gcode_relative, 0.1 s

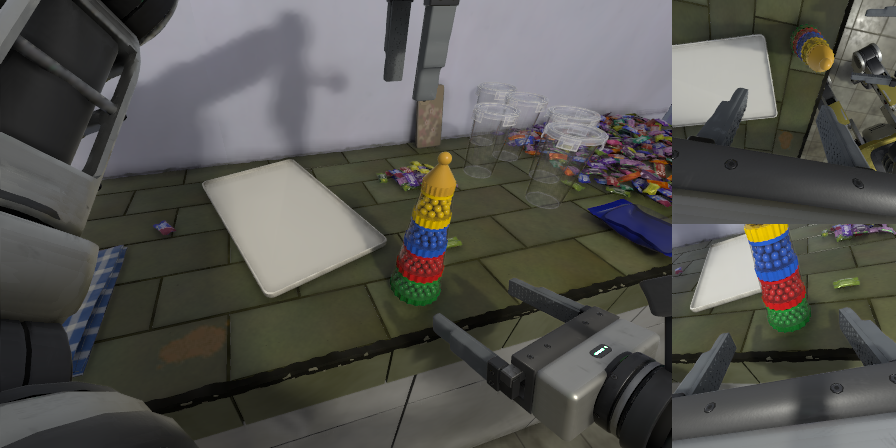R 377 32 77, 47 82 -33, 87 -50 0, 104. L 436 181 284, 0 0 -100, -68 -74 0, 70. Base. Head 34 38. Camera 111 49 356, 65 45 -61, 57 -82 0

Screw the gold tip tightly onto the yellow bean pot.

T1 G91 G1 X-0.3 Y-0.5 Z0.2
T2 G91 G1 X0.2 Y0.6 Z0.1
